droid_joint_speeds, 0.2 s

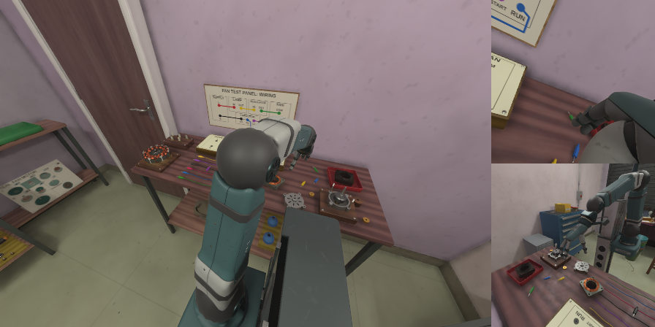R joints 107 13 102 27 13, -82 -553 174, 12 -7 -99, -46 -89 0, 96, tips 16 -9 124, 21 103 125, 4 103 126. Torso joints 486. Base. Head -72 39. Camera -32 91 650, 24 -74 -63, -95 -31 0

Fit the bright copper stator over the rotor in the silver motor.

[0.00, 0.00, 0.00, 0.00, 0.00, 0.00, 0.000, 0.000, 0.000, 0.000, 0.000, 0.000, 0.000, 0.000, 0.000, 0.000, 0.220, 0.000, 0.00, 0.00, 0.00]
